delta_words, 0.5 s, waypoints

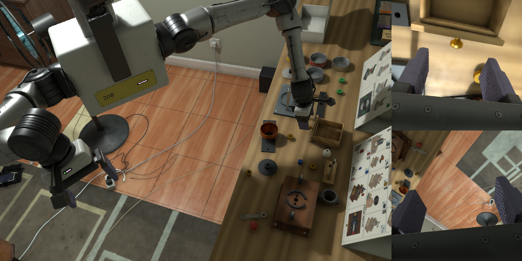R -311 614 361, 25 96 -9, -87 18 -45, 94. L 301 1129 901, 19 98 -9, -40 0 -91, 70. Camera 1202, -11 78 62, 99 14 0

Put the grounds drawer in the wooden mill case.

R right 0 L right 13 down 55 near 3 cw 1 close 36
